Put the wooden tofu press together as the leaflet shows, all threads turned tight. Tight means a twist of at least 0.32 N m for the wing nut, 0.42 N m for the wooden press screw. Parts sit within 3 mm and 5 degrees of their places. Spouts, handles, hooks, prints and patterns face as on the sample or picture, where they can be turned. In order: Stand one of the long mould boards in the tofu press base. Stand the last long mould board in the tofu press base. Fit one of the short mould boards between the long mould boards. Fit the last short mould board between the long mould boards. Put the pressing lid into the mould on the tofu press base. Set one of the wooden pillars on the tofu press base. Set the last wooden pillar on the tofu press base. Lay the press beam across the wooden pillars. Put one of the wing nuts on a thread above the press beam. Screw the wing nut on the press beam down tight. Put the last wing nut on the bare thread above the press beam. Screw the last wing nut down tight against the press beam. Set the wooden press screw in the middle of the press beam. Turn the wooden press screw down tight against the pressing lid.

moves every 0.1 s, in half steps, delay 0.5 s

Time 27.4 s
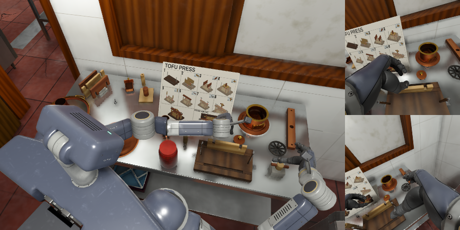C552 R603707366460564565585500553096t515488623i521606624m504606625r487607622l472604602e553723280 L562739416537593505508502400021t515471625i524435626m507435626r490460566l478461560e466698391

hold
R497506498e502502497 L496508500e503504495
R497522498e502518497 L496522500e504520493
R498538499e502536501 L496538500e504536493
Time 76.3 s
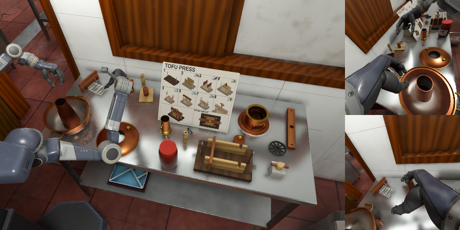C552 R411731488433570527531493595079t515499624i524591626m506595625r490540566l478539560e424744386 L343729478518592466410501457021t515471625i523435626m506435625r490460566l478461559e258706434

R455520534509478473500t500509500i500494500m501488500 L492498474
R455520534509478475500t500510500i500494500m500495500 L496500486
R455520534509476475500t500503500m500495500
R457520535510476474500t500504500
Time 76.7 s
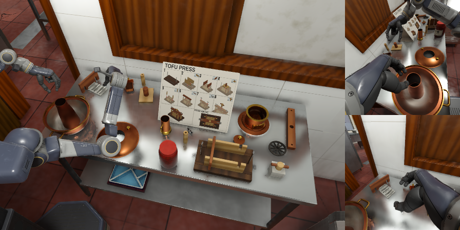C552 R402737497445581520509482598046t515516624i524575626m506578625r490540566l478539560e421742395 L340729467518592466410501457021t515471625i523435626m506435625r490460566l478461559e246710433

R458520534510478474500t500504499i500497499m500496499e485482538
R456520533508478474500t501512497i499494498m499494498r500500498l501500498e485480535
R456522533508476474500t500501500i500501500m499500500r500499500l501500500
R456522533510476474500m500502501r500500501
